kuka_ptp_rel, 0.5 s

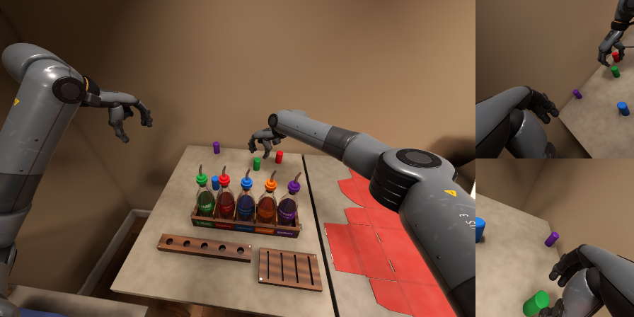R joints 82 26 -81 50 108 -42 -24, 744 0 106, 2 5 -100, 58 81 5, 43, tips 17 17 124, 26 76 124, 6 77 125, -13 40 66. L joints 22 59 13 121 66 -95 15, 540 358 318, 6 -1 -100, -97 25 -7, 64, tips 16 -6 123, 27 -87 125, 6 -87 125, -13 -40 66. Torso joints 688. Base. Head 8 41. Camera 134 12 601, 75 10 -66, 13 -99 0

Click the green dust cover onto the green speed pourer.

R: PTP_REL {A1 -0.37, A2 -3.27, A3 -1.70, A4 -3.95, A5 -0.42, A6 2.18, A7 1.79}
L: PTP_REL {A1 -0.14, A2 -0.03, A3 0.17, A4 -0.08, A5 0.05, A6 0.04, A7 -0.17}
